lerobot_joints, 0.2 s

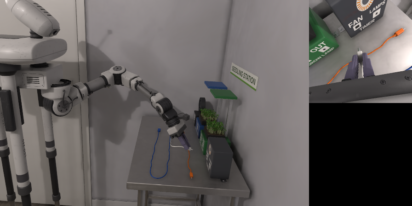R joints -47 108 102 102 -85 -43 -35, 867 -77 67, 53 -26 -81, -45 -89 0, 12. Torso joints 608. Camera 657 -1081 612, 4 95 -32, 100 -2 5
{"j1.pos": -47.1, "j2.pos": 107.9, "j3.pos": 102.4, "j4.pos": 101.6, "j5.pos": -84.8, "j6.pos": -42.8, "j7.pos": -35.1, "grip.pos": 11, "t1.pos": 607.8}

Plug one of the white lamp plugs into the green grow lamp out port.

{"j1.pos": -45.7, "j2.pos": 107.8, "j3.pos": 102.5, "j4.pos": 101.4, "j5.pos": -77.5, "j6.pos": -47.5, "j7.pos": -49.6, "grip.pos": 0, "t1.pos": 609.0}
